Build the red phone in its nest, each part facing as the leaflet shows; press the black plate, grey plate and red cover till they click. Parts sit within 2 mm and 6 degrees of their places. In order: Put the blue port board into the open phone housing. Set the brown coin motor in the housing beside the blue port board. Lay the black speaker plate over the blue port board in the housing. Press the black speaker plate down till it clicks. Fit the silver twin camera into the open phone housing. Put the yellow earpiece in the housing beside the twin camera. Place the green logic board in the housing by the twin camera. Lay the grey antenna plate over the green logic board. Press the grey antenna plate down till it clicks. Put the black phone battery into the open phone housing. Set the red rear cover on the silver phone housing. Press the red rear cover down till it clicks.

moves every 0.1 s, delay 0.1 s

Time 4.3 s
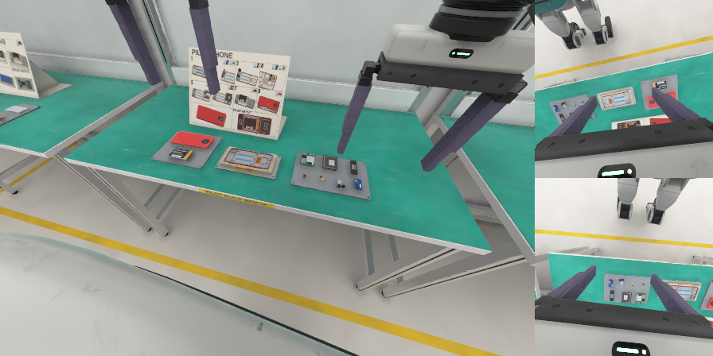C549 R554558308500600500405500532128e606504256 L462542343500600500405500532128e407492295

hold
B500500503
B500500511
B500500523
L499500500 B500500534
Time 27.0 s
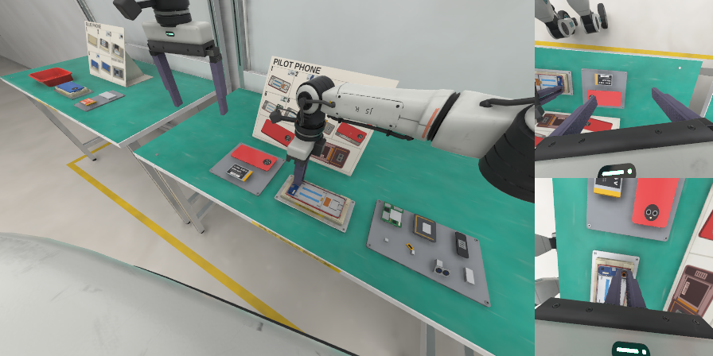C549 R528612340500600500552500586011e574532282 L459564364500600500405500532128e413501305

hold
hold
hold
hold
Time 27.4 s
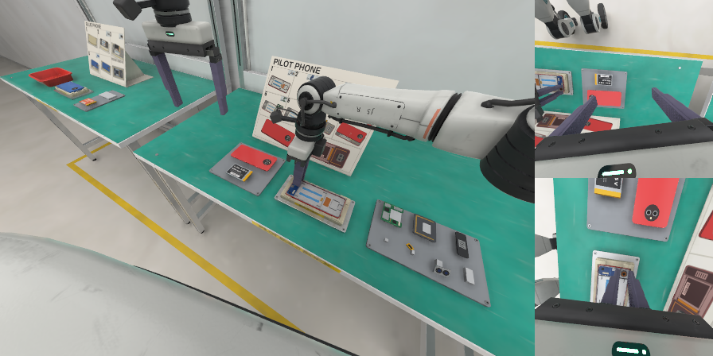C549 R528612340500600500552500586018e575532282 L459564364500600500405500532128e413501305

hold
R500499500
R500496500
R500492500
R500490500
hold
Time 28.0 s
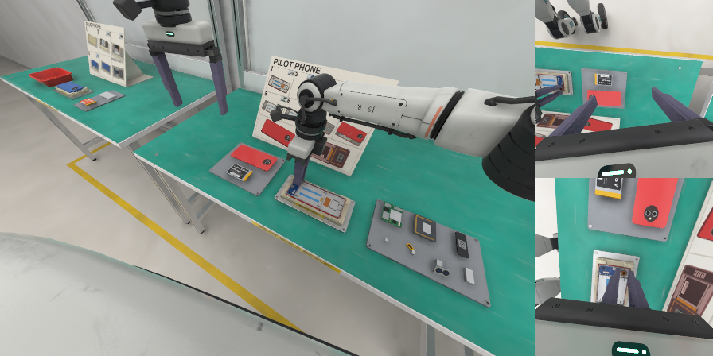C549 R528610340500600500552500586018e575531282 L459564364500600500405500532128e413501305

R500498500
hold
hold
R507498496500506500519
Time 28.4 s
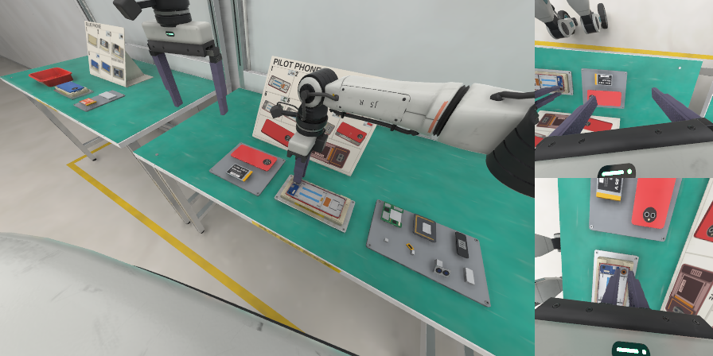C549 R528609340500600500552500586018e575531282 L459564364500600500405500532128e413501305

R516495492500511500500
R526494488500515500500
R533494483500518500500
R540494479500519500500
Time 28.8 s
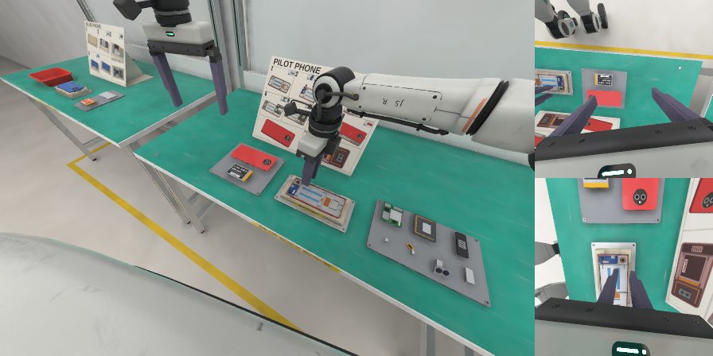C549 R539606335500600501569500572037e587527278 L459564364500600500405500532128e413501305

R545494478500519500500
R547496477499519500500
R547497476499518500500e537491473
R547498476499518500500e535491470
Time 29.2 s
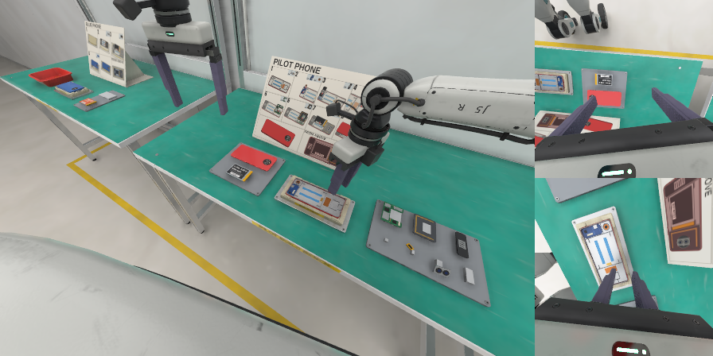C549 R559604325500600501587500549037e605523266 L459564364500600500405500532128e413501305

R546498476500519500500
R547499476499519499500
R547500476499518499500
R547500477499518500500
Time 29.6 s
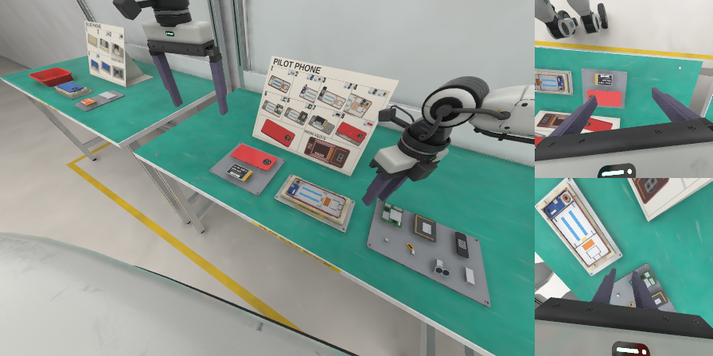C549 R577604315500600501597500526037e616521255 L459564364500600500405500532128e413501305

R547501476499519500500
R547503476499519500500
R547503477500518499500e518504464
R547504477500519499500e515504465
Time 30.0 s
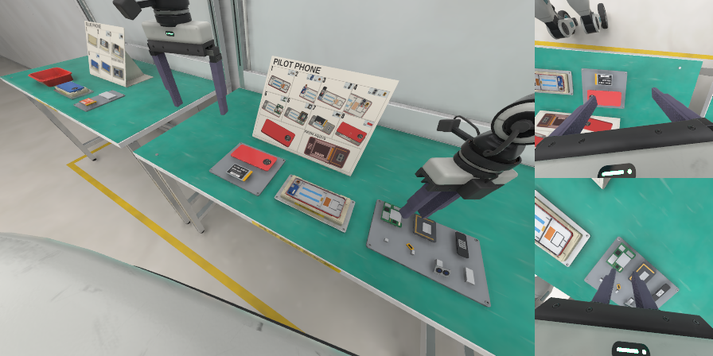C549 R598605305500600501600500497037e627523239 L459564364500600500405500532128e413501305

R545506477500519500500e512506468
R541508479499518500500
R536509482499518500500
R528509486500518499500
